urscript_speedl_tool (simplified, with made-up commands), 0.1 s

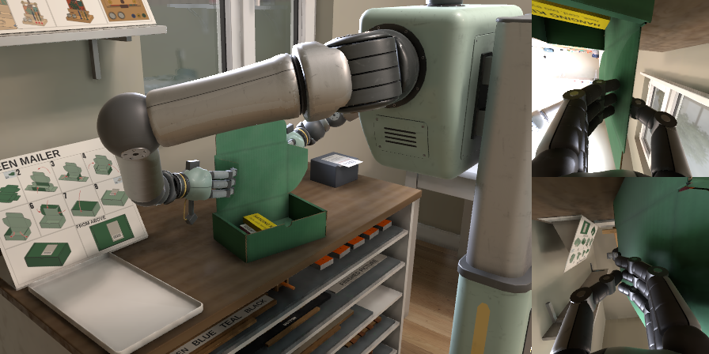R -4 439 1362, -62 17 -77, 78 -1 -63, 0, tips 0 -6 144, 23 2 146, 0 9 147, -23 2 146. L -104 444 1233, 62 18 76, -78 1 63, 4, tips 0 10 142, 23 -10 144, 0 -12 146, -23 -14 145. Base. Camera 1382, 0 34 94, 100 1 0

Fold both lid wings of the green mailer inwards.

right: speedl(in_tool([0.011, 0.012, -0.064, 0.00, 0.00, 0.00]), a=5)
right: rq_move(255)
right: set_thumb([0.000, 0.000, 0.000])
right: set_index([0.000, 0.009, 0.000])
right: set_middle([0.000, 0.000, 0.000])
right: set_ring([0.000, 0.009, 0.000])
left: speedl(in_tool([0.000, 0.000, 0.000, 0.00, 0.00, 0.00]), a=5)
left: rq_move(255)
left: set_thumb([0.000, 0.000, 0.000])
left: set_index([0.000, 0.000, 0.000])
left: set_middle([0.000, 0.000, 0.000])
left: set_ring([0.000, 0.000, 0.000])
set_base([0.000, 0.000, 0.00])
